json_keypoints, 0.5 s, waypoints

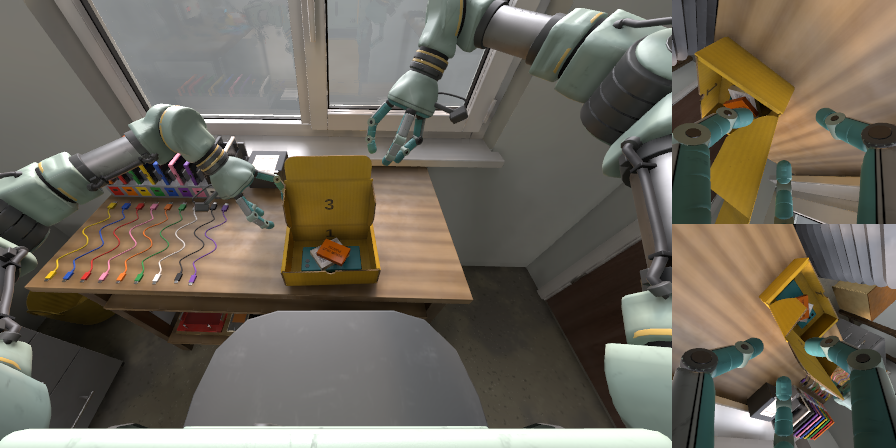R 548 -107 247, -26 33 -91, -30 86 40, 49, tips 0 -33 146, 29 17 146, -28 16 147. L 509 157 116, -3 -53 -85, 38 78 -50, 74, tips 0 45 147, 39 -22 147, -39 -22 146. Base. Head 0 49. Camera 104 -1 536, 65 0 -76, 0 -100 0
{"right": {"points": [578.4, -146.8, 355.5, 558.2, -136.6, 232.7, 537.2, -76.8, 260.6], "thumb": [0.0, -32.8, 146.2], "index": [28.5, 16.7, 146.2], "middle": [-28.0, 15.9, 146.6]}, "left": {"points": [512.6, 220.2, 218.0, 526.8, 193.2, 92.9, 491.4, 120.2, 139.7], "thumb": [0.0, 45.4, 146.5], "index": [38.6, -22.2, 146.6], "middle": [-38.6, -22.4, 146.2]}, "base": [0.0, 0.0, 0.000], "head": [0.000, 0.854]}

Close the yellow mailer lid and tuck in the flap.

{"right": {"points": [570.8, 5.3, 396.0, 561.2, -21.2, 275.4, 530.3, 31.9, 281.9], "thumb": [0.0, -28.8, 146.1], "index": [24.7, 14.5, 146.1], "middle": [-23.5, 13.0, 146.3]}, "left": {"points": [469.7, 223.9, 176.6, 474.7, 231.5, 42.8, 463.6, 122.0, 89.7], "thumb": [0.0, 61.5, 146.6], "index": [53.3, -30.9, 146.7], "middle": [-53.2, -31.2, 146.3]}, "base": [-0.1, 0.0, -0.001]}
